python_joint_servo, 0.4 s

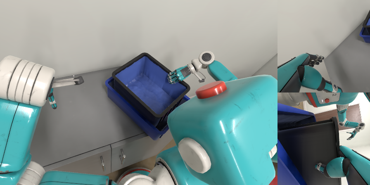R joints 68 55 -59 75 131 -79 -109, 378 -160 154, 29 42 -86, -41 87 28, 0, tips 11 23 82, 14 32 83, 3 34 83, -8 35 80, -18 39 72. L joints 105 71 -48 106 81 -112 39, 313 277 350, -1 0 -100, -98 -19 1, 63, tips 10 8 81, 14 -69 82, 3 -70 83, -8 -70 80, -19 -69 68. Torso joints 352. Camera 59 202 696, 47 -31 -83, -36 -92 14
right.servo_j([1.185, 0.960, -1.033, 1.317, 2.281, -1.387, -1.895])
right.gripper.move(0.000)
right.move_thumb(0.011, 0.023, 0.082)
right.move_index(0.014, 0.032, 0.083)
right.move_middle(0.003, 0.034, 0.083)
right.move_ring(-0.008, 0.035, 0.080)
right.move_little(-0.018, 0.039, 0.072)
left.servo_j([1.835, 1.241, -0.844, 1.858, 1.407, -1.949, 0.674])
left.gripper.move(0.063)
left.move_thumb(0.010, 0.008, 0.081)
left.move_index(0.014, -0.069, 0.082)
left.move_middle(0.003, -0.070, 0.083)
left.move_ring(-0.008, -0.070, 0.080)
left.move_little(-0.019, -0.069, 0.068)
torso.move(0.352)

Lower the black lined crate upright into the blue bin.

right.servo_j([1.175, 0.952, -1.025, 1.299, 2.282, -1.400, -1.943])
right.move_thumb(0.013, 0.053, 0.065)
right.move_index(0.013, 0.022, 0.078)
right.move_middle(0.003, 0.030, 0.081)
right.move_ring(-0.007, 0.029, 0.077)
right.move_little(-0.017, 0.035, 0.071)
